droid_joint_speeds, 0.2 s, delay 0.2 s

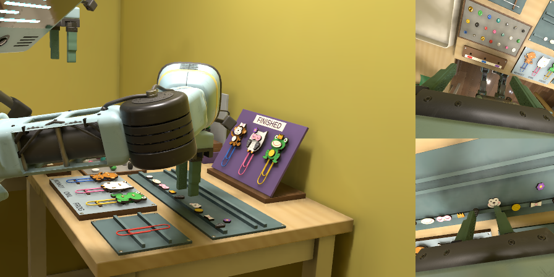R joints 144 50 -95 104 -78 94 -123, 527 -254 31, 1 1 -100, -5 -100 -1, 38. L joints 168 38 -84 96 128 -115 68, 425 192 264, 0 0 -100, 0 -100 0, 110. Torso joints 237. Base. Camera -38 -1115 346, 57 80 -20, 82 -57 5

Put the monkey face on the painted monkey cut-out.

[-0.02, 0.02, -0.01, -0.04, -0.02, -0.01, -0.06, 0.65, 0.00, 0.00, 0.00, 0.00, 0.00, 0.00, 0.00, 0.00, 0.000, 0.000, 0.000, 0.00]
